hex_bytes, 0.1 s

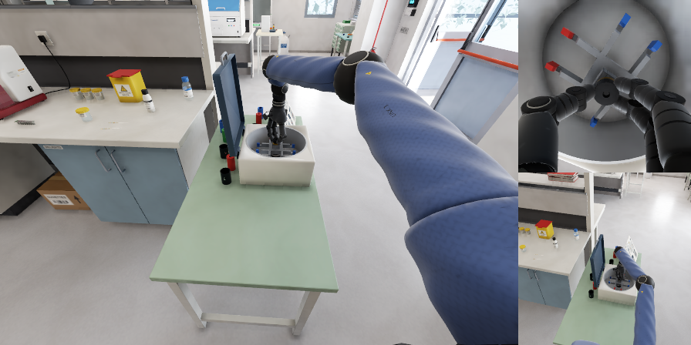R 91 564 935, 0 100 0, -45 0 89, 24, tips 0 -24 176, 15 22 178, -15 23 178. Base. Head -11 40. Camera 738, 0 65 76, 100 0 0

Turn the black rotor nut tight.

8008008008047F7939F12800800800800800800800800800800800800800800
